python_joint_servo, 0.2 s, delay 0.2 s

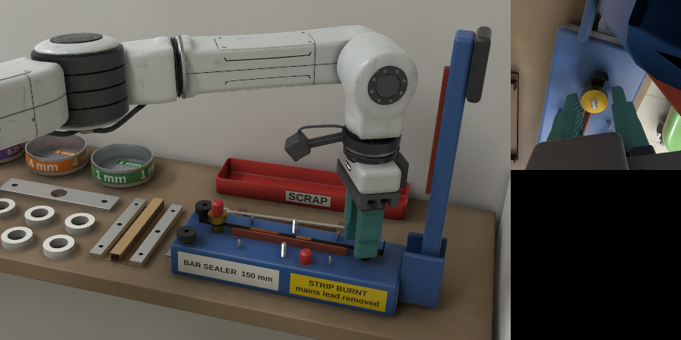R joints 19 84 84 55 -81 -91 0, 734 -481 80, 0 -1 -100, -96 -29 0, 32. Torso joints 297. Camera -92 -416 618, 88 8 -48, 10 -99 3
arm.servo_j([0.333, 1.461, 1.459, 0.960, -1.417, -1.593, -0.006])
arm.gripper.move(0.032)
torso.move(0.297)

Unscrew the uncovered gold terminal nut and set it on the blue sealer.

arm.servo_j([0.344, 1.493, 1.508, 0.920, -1.472, -1.573, 0.973])
arm.gripper.move(0.030)
torso.move(0.292)
